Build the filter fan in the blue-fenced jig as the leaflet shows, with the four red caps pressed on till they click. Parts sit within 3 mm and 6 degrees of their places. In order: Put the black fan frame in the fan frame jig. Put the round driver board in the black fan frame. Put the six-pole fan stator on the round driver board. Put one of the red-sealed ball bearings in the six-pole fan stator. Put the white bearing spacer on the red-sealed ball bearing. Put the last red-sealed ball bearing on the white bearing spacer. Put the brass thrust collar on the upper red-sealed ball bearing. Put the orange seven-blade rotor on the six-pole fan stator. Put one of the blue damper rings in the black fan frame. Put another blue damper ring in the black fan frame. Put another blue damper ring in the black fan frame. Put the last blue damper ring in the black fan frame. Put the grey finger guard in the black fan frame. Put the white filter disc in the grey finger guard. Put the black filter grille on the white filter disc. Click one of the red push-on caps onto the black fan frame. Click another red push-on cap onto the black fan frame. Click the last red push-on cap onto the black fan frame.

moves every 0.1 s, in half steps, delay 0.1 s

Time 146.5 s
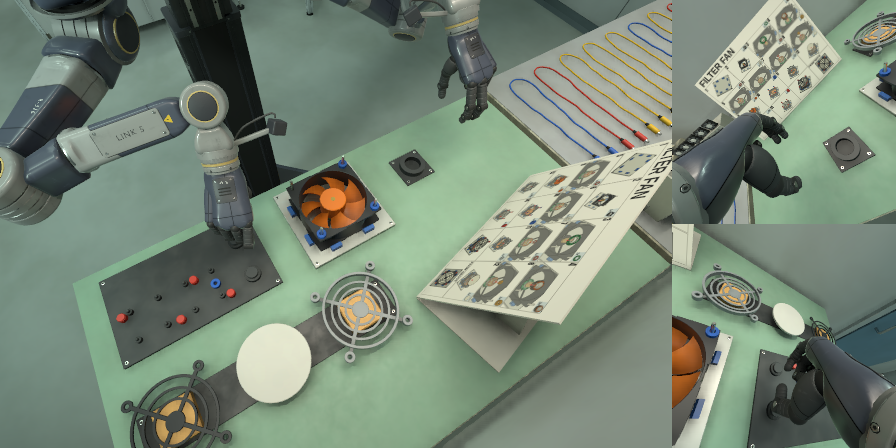C562 R456647321500600500515500401011t517529606i517565608m507543574r490541566l479539559e379604319 L561632390500600500448501586062t515492624i523415625m506415625r490460566l478461560e544635469

R440520442500526500500
R448524450498522502500
R460530462498518502500
R472534474500514500500
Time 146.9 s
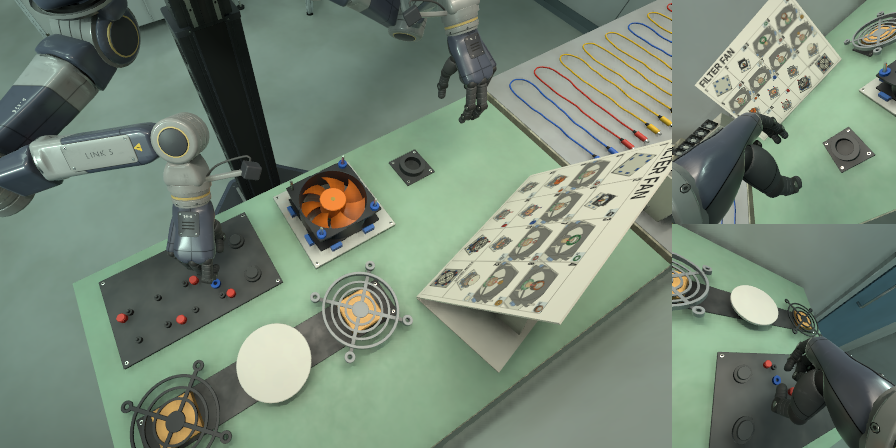C562 R444651309500600501496501400011t517529606i517565608m507543574r490541566l479539559e367607324 L561632390500600500448501586062t515492624i523415625m506415625r490460566l478461560e544635469

R482532484500512500500
R490528492498508500500e498506502
R496516498498504500500e500502500
hold
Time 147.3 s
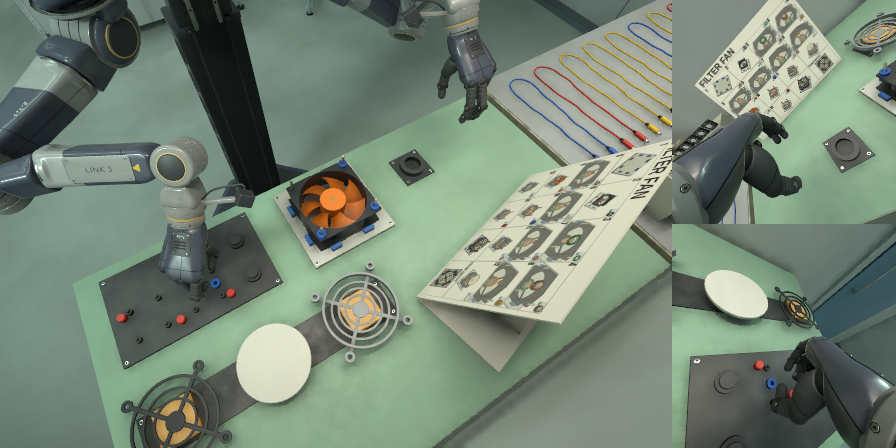C562 R439658304500600501485501401011t517529606i517565608m507543574r490541566l479539559e364610326 L561632390500600500448501586062t515492624i523415625m506415625r490460566l478461560e544635469

hold
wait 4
R500498502
hold
hold
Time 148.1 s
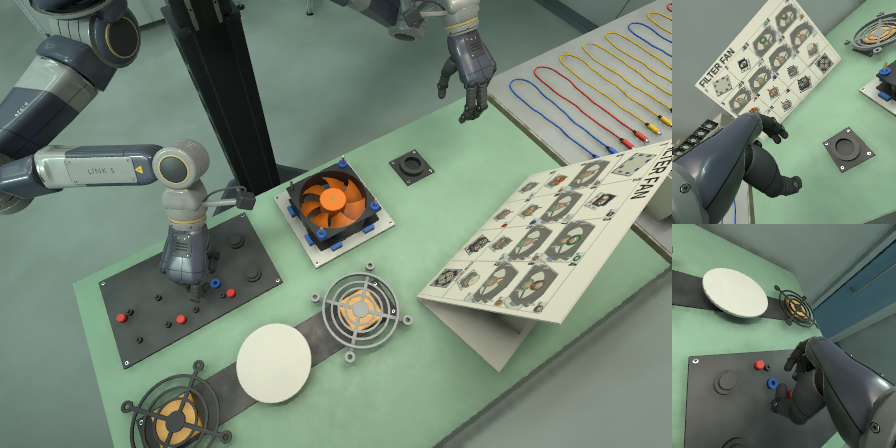C562 R439659304500600500484500401011t517529606i517565608m507543574r490541566l479539559e365610326 L561632390500600500448501586062t515492624i523415625m506415625r490460566l478461560e544635469

hold
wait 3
R498518502
R498538502
R498542502
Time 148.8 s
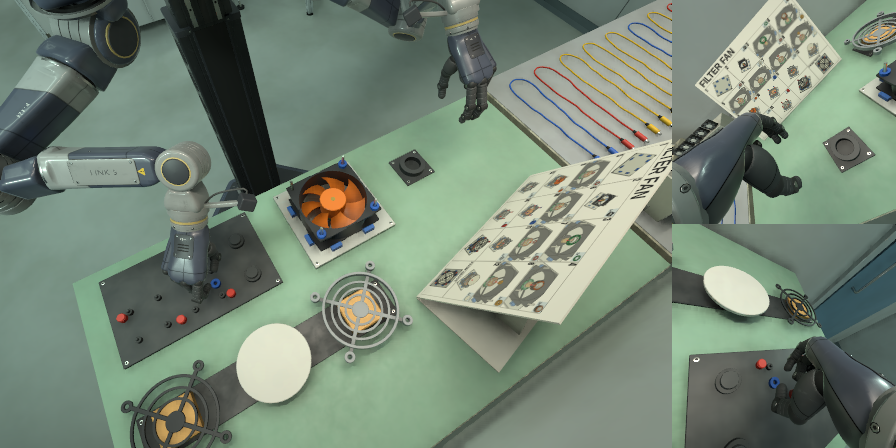C562 R439662304500600500484500401011t517529606i517565608m507543574r490541566l479539559e365611326 L561632390500600500448501586062t515492624i523415625m506415625r490460566l478461560e544635469

R498534500
R498522500
R500510502t500504500i500496500
R500504502t500505500i500495500
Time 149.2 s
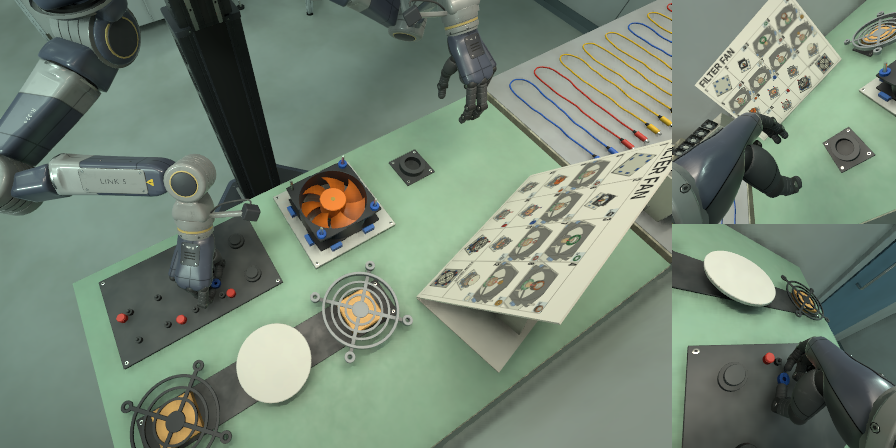C562 R439669304500600500484500401011t517529606i517565608m507543574r490541566l479539559e364615327 L561632390500600500448501586062t515492624i523415625m506415625r490460566l478461560e544635469

Ri500495500e500492496
R498500502t500499500i500499500
Rt501500499i501498499
Rt501502498i501496497m500500497r500500497l500500497
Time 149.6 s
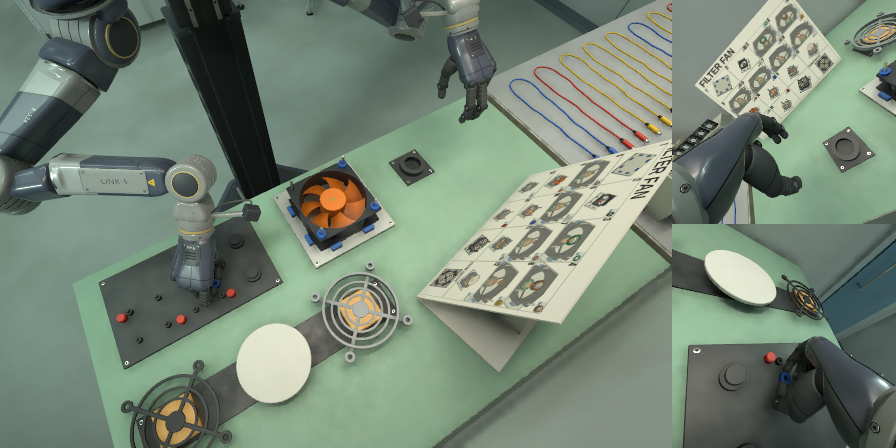C562 R439669304500600500484500401007t517531607i518562608m507543574r490541566l479539559e365614327 L561632390500600500448501586062t515492624i523415625m506415625r490460566l478461560e544635469

hold
Rt500504499i500496499m500500497r500500497
Rm500500497r500500497l501501498
Rm500500497l501501498
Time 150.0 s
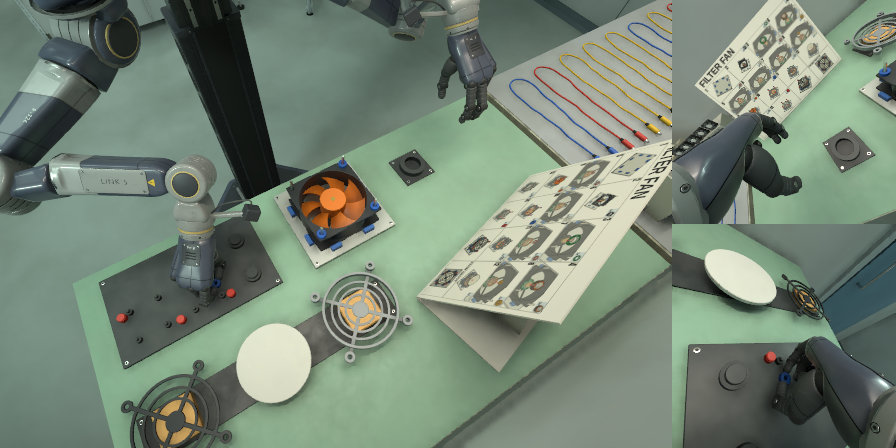C562 R439669304500600500484500401006t518532606i518561608m507544571r490540562l479539556e365614327 L561632390500600500448501586062t515492624i523415625m506415625r490460566l478461560e544635469

Rt500503499i501496498m500500497r500500497l501501498
Rm500500497r500500497l500500498
R498494500
R498486502500498500500m500501498r499501498l500501498
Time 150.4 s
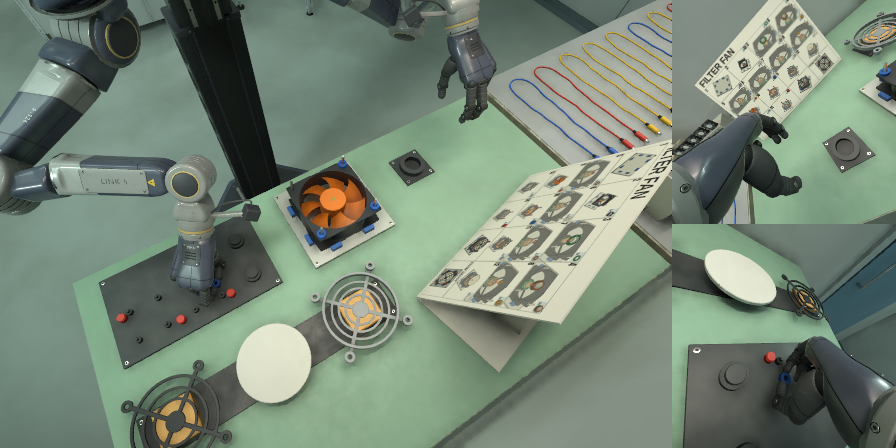C562 R439669304500600500484500401006t518532606i518561608m507544567r490541559l479540554e365614327 L561632390500600500448501586062t515492624i523415625m506415625r490460566l478461560e544635469

R500466502500496500500
R500448502500494500500
R504440508500488500500
R508440516500484500500e498468492
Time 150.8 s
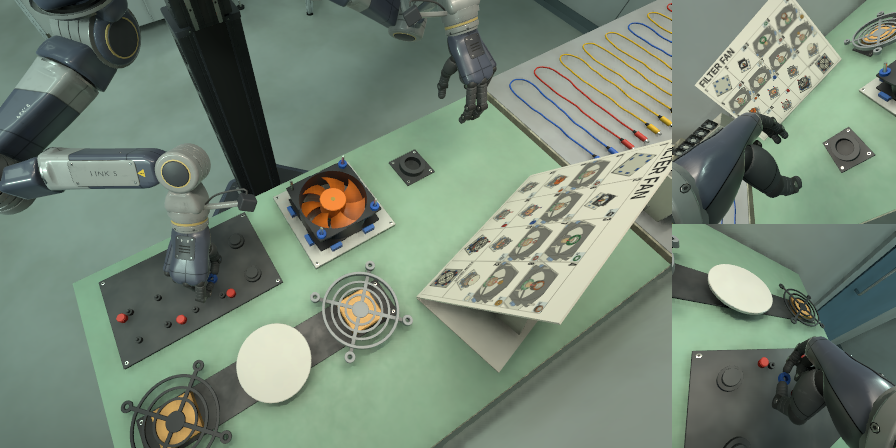C562 R439661304500600500488500401006t518532606i518561608m507545565r490541558l479541552e364612327 L561632390500600500448501586062t515492624i523415625m506415625r490460566l478461560e544635469

R514446522500482500500e504466490
R520452528500482500500
R526458536500482500500
R530464544500478500500
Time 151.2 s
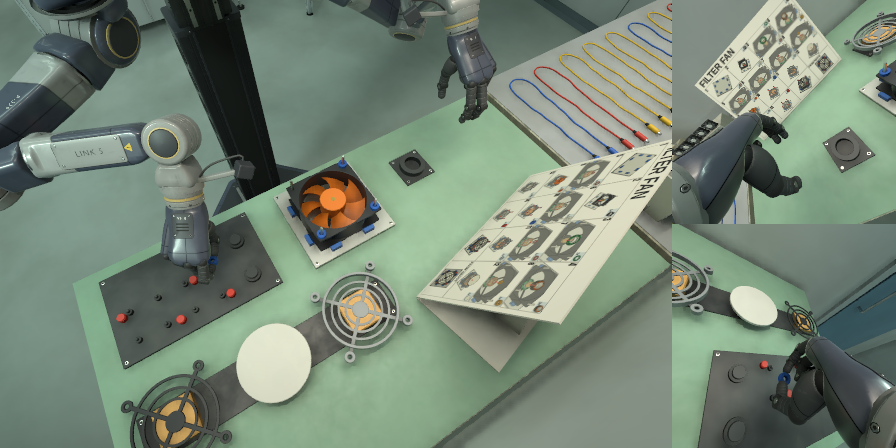C562 R443649309500600500502500400006t518532606i518561608m507545565r490541558l479541552e364605325 L561632390500600500448501586062t515492624i523415625m506415625r490460566l478461560e544635469

R536472550502476500500
R540478554502476500500e540490484
R544486560500474498500e546488484
R548492566500472498500e554492484
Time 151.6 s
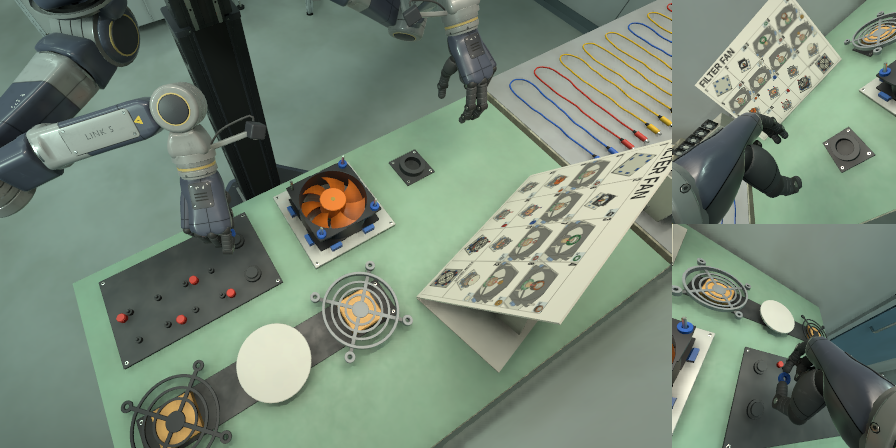C562 R452643320500600500520500402006t518532606i518561608m507545565r490541558l479541552e372603321 L561632390500600500448501586062t515492624i523415625m506415625r490460566l478461560e544635469

R554496576500468500500e566498482
R560498582500466500500e578500484
R562502584500466500500e586498488
R558504580500468500500e584500494
